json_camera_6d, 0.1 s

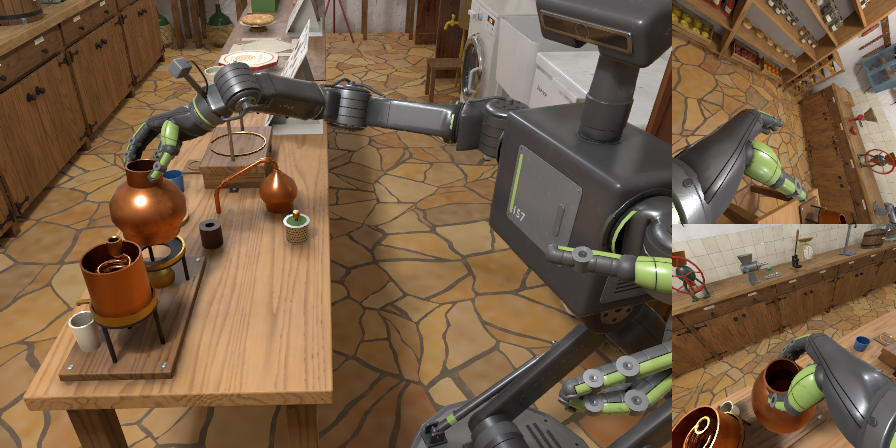R -337 -97 942, -46 89 -3, -73 -36 58, 53, tips 15 13 124, 24 80 125, 6 81 126, -10 43 56, -22 42 51. L 189 77 436, -96 7 29, 10 -84 53, 96, tips 15 12 123, 21 -106 124, 4 -106 125, -13 -107 122, -28 -104 102. Base. Camera 699, -1 -84 -55
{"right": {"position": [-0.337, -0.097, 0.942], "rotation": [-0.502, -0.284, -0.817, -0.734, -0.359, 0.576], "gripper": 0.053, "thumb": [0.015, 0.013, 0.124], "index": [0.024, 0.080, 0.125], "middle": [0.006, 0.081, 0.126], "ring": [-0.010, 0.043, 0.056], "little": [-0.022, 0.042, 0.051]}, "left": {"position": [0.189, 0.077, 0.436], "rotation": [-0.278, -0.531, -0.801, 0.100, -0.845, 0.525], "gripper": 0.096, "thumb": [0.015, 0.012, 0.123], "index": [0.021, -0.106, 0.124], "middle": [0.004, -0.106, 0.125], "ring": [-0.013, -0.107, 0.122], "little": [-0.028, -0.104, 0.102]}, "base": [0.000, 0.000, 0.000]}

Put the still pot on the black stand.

{"right": {"position": [-0.348, -0.080, 0.951], "rotation": [-0.503, -0.292, -0.814, -0.726, -0.367, 0.581], "gripper": 0.038, "thumb": [0.018, 0.041, 0.119], "index": [0.023, 0.068, 0.124], "middle": [0.006, 0.066, 0.122], "ring": [-0.010, 0.042, 0.056], "little": [-0.022, 0.041, 0.051]}, "left": {"position": [0.190, 0.077, 0.436], "rotation": [-0.276, -0.532, -0.801, 0.101, -0.844, 0.526], "gripper": 0.096, "thumb": [0.015, 0.012, 0.123], "index": [0.021, -0.106, 0.124], "middle": [0.004, -0.106, 0.125], "ring": [-0.013, -0.107, 0.122], "little": [-0.028, -0.104, 0.102]}, "base": [0.000, 0.000, 0.000]}
